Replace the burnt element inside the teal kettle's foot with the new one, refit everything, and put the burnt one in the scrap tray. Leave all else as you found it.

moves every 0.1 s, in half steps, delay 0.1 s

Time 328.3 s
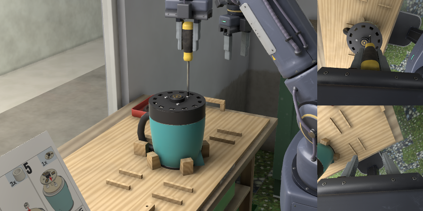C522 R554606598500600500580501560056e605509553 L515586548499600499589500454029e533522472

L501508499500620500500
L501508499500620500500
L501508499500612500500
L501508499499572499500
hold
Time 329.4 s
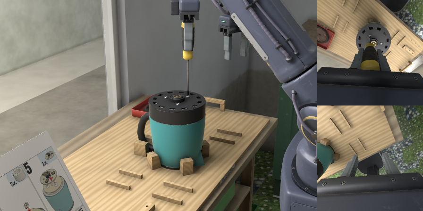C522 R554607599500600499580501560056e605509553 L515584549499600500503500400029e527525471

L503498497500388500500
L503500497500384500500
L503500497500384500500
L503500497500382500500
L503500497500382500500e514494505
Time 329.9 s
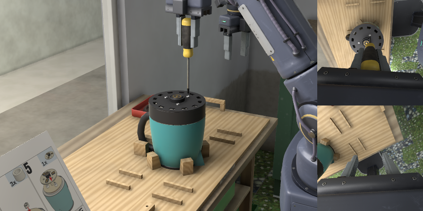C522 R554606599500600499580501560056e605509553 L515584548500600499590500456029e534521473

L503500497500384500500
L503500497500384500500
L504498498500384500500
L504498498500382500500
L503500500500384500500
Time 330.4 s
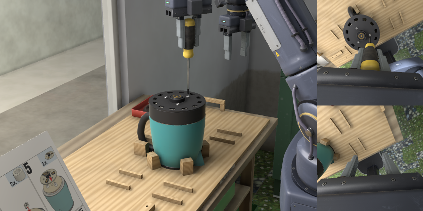C522 R554606599500600500580501560056e605509553 L515584548501600499586500551029e538519474

L501500499500384500500
L501500499500384500500
L501500499500384500500
L500500500500382500500
L500500500500384500500
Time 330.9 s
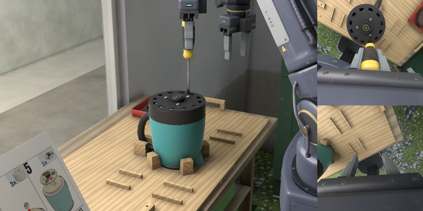C522 R554607599500600499580501560056e605509553 L516584549502600500494500600029e544517476

L500500500500382500500
L501500499499384501500
L501500499499382501500
L500500497501384501500
L500500497501390501500
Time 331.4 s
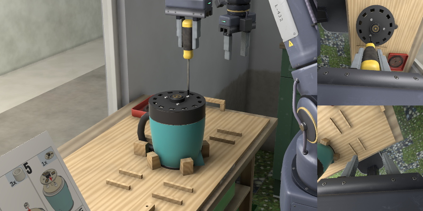C522 R554607599500600499580501560056e605509553 L515585549501600501409500541029e551516479

L500508497500430500500
L500516497500476500500
L500512497
hold
hold
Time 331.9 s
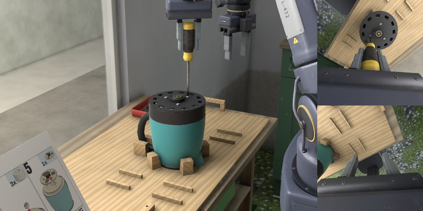C522 R554606598500600500580501560056e605509553 L515586549499600502401500489029e554515481

L501510499500550500500
L503510497500598500500
L503510497500618500500
L501510496500618500500
L501510496500620500500
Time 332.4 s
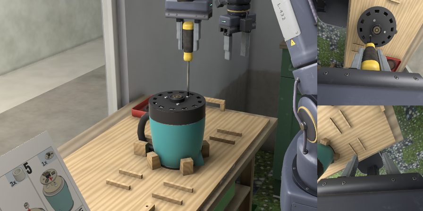C522 R554607598500600499580501560056e605509553 L515586549500600501410499543029e551516479

L501510496500618500500
L501510496500618500500e466510490
L500510497500622500500e464512491
L500510497500622500500
L500510497500620500500
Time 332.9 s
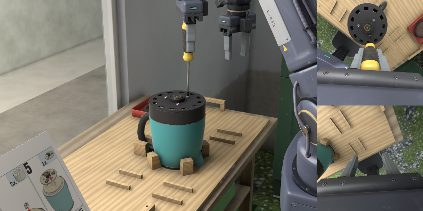C522 R554607598500600500580501560056e605509553 L516586549501600500509500600029e542518476

L500510497500618500500
L500510497500618500500
L500510497500618500500
L500510497500622500500
L500510497501622499500
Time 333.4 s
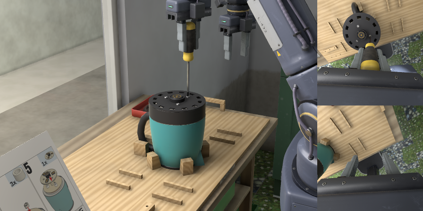C522 R554607598500600500580501560056e605509553 L515586548500600499587500548029e537520474

L500510497501618499500
L500510497500618500500
L500510500500620500500
L500510500499620499500
L500510500499620499500
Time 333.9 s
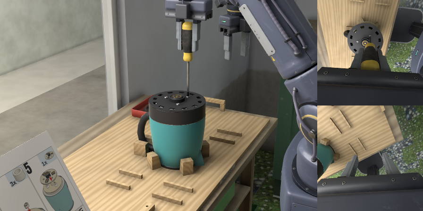C522 R554607598500600500580501560056e605509553 L515586548499600499576500435029e530523472

L501510499499620499500
L500510497500610500500e470520494
L500510497500572500500
hold
L500510497499506499500
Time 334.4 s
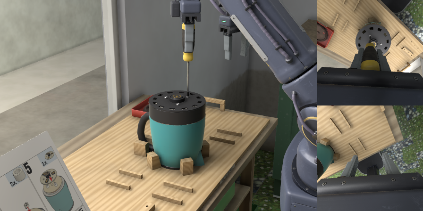C522 R554606598500600500580501560056e605509553 L515586549498600500503500400029e526526471

hold
hold
L501492496
L501478496500494500500
L501476496500452500500
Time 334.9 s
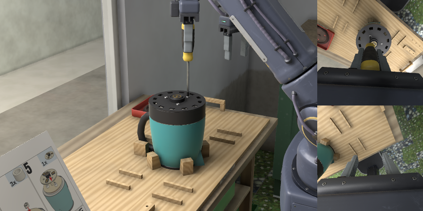C522 R554607599500600499580501560056e605509553 L515586549499600500501500400029e526527471

L503490497500408500500
L503498497500388500500
L503500497500382500500
L504500496500382500500
L504500496499384501500
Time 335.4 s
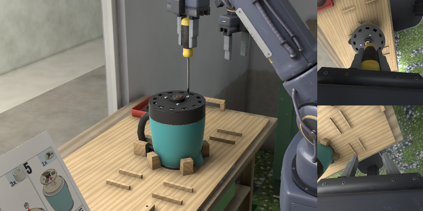C522 R554606599500600499580501560056e605509553 L515584548500600499572500430029e531523472

L503500497500384500500
L503500500500382500500
L504500498500384500500
L504498498500382500500
L503498497500382500500
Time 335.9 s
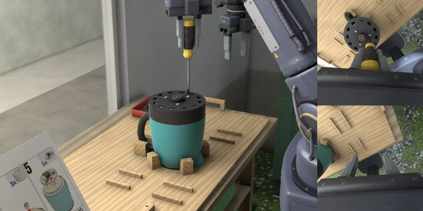C522 R554607599500600499580501560056e605509553 L515584548501600498595500531029e537520474

L501500499500382500500
L503502500500384500500
L503500500500382500500e516494507
L501498499500384500500
L500500500500382500500
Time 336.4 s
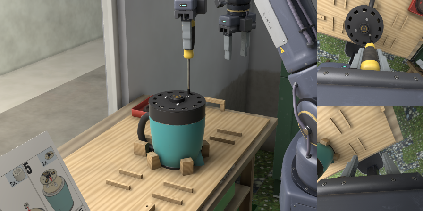C522 R554606599500600499580501560056e605509553 L516584549502600500505500600029e543517476

L500500500500384500500
L500500500499382501500
L501500499499382501500
L501500499501382501500
L500500497501382501500
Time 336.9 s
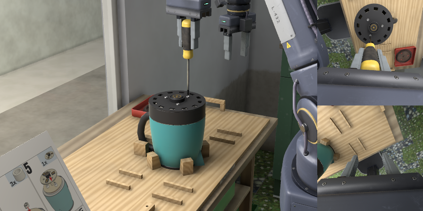C522 R554607599500600499580501560056e605509553 L516585549501600501420500560029e549516478

L497502497500392500500
L500512497500430500500
L501518499
L501514496500496500500
hold
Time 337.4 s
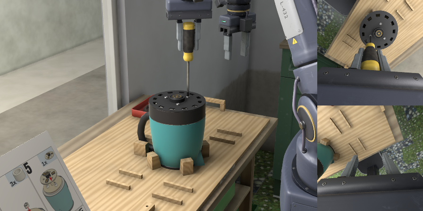C522 R554606599500600499580501560056e605509553 L515586549499600502401500489029e554515481

hold
hold
L501512499499530501500
L503512497499558501500
L501512496499568499500
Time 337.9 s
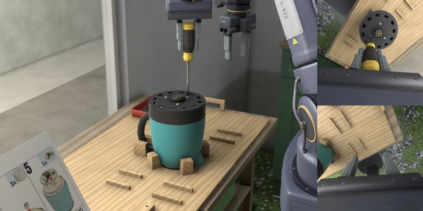C522 R554607598500600499580501560056e605509553 L515586549499600502400499497029e553516481

L500512497499570499500
L501512496500570500500
L501512496500570500500
L501512496500570500500
L503512497500570500500
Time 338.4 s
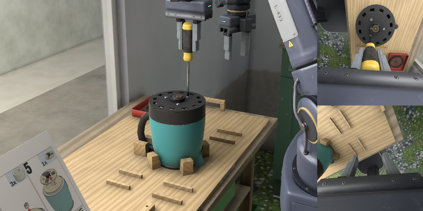C522 R554607598500600500580501560056e605509553 L516586549501600501417500556029e549516479

L503512497500570500500
L501512496500570500500
L500512497500570500500
L500512497500570500500
L500512497500572500500
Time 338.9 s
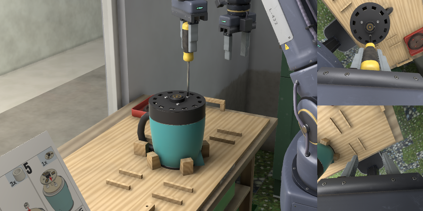C522 R554607598500600500580501560056e605509553 L516586549501600501466500594029e545517477

L500512497500572500500
L500512497500570500500
L501512496500570500500
L501512496500570500500
L500512497500572500500e476510494
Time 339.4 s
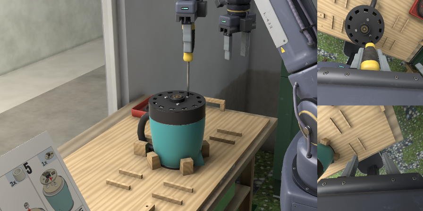C522 R554607598500600499580501560056e605509553 L516586549501600500528500596029e542518476

L500512497500572500500
L500512497500568500500
L501512499500554500500
L501498499500490500500
hold
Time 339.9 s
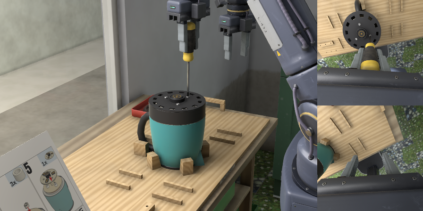C522 R554607598500600500580501560056e605509553 L516586548501600499575500566029e538520475

hold
hold
hold
L501478499
L504456498
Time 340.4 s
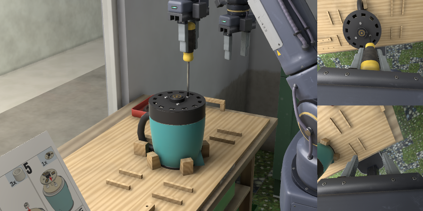C522 R554606599500600499580501560056e605509553 L516586548501600499567500574029e538519475

L523444505500496500500
L546448516500492500500
L574474529501486499500
L592508534507482496500
L594540525521482487500
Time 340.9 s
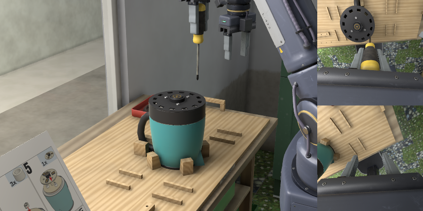C522 R554606598500600500580501560056e605509553 L525575552501600499562500578029e543518476

L585558511536484476500
L563568494549488469500
R500498494500502500494 L546570483554492466500
R501496487494510500500 L532568478554494466500
R505492477487520499500 L526562478551494469500
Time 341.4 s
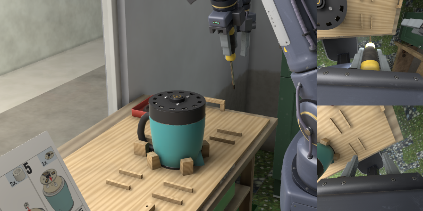C522 R554606598500600499581501559056e605509553 L545591555521592533548461579029e542514461

R509488464477532498500 L519550480542496476500
R508484453470542497500 L512532484529496484500
R507482449466548498500 L507518493517498491500
R505482447466550498500
R507480446465550497500
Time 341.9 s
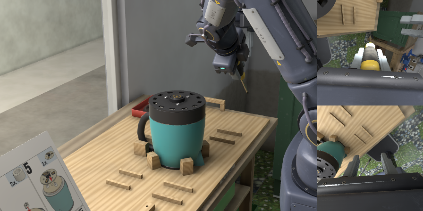C522 R556603589498597478595509530050e607509554 L549603551535571561534429562029e530519449

R507478446463550498500
R505480447463550498500
R505480447465550497500
R504478449466548498500
R503478453469546498500e544496503
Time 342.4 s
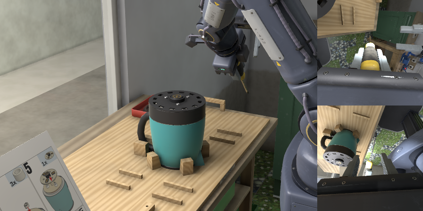C522 R557598575483586451598508480050e615508556 L549603551535571561534429562029e530519449

R502484463474536498500e537498502
R502488474482526499500e528500505
R501494487490514499500e519502504
R503496494e504500501
hold
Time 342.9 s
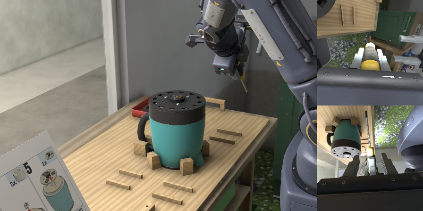C522 R557595566468575442587499451050e625508557 L549603551535571561534429562029e530519449

hold
R491506480
R482512461 L503498497
R473524444
R470534442
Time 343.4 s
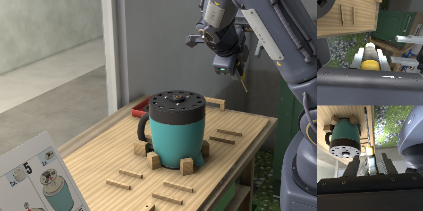C522 R555596563469575441587499451050e624507556 L549603551535571561534429562029e530519449

R474538451
R485534467
R491524478
R494514486
R498506493
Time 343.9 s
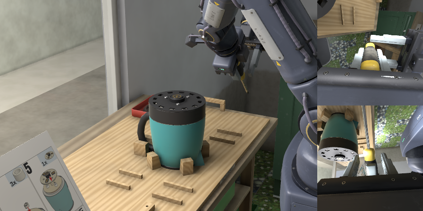C522 R549605552469575442587498451050e615507553 L549603551535571561534429562029e530519449

hold
hold
R503498500501500501460
R503500500501500501460
R501500499500500500460
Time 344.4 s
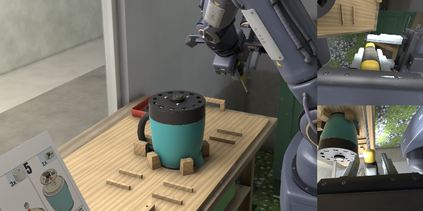C522 R549606551468575442587499451050e614507553 L549603551535571561534429562029e530519449

hold
R501498499
R501498499500500500464
R501498499
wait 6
L501500499500500500521
